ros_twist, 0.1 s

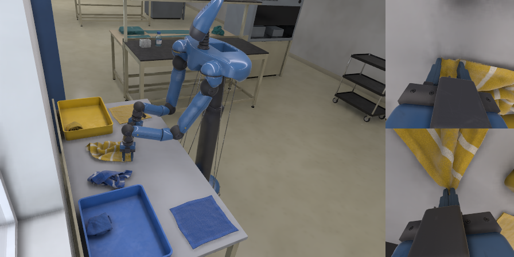R 475 -73 876, 21 3 -98, 68 -72 12, 5. L 567 128 836, 1 0 -100, 94 -34 0, 40. Base. Camera 951 1563 2045, -43 -73 -54, -89 44 11

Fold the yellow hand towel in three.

right_twist: {linear: {x: 0.000, y: 0.000, z: 0.000}, angular: {x: 0.00, y: 0.00, z: 0.00}}
right_gripper: {position: 0.007}
left_twist: {linear: {x: 0.006, y: -0.002, z: -0.001}, angular: {x: 0.00, y: 0.00, z: 0.00}}
left_gripper: {position: 0.031}
cmd_vel: {linear: {x: 0.000, y: 0.000}, angular: {z: 0.00}}
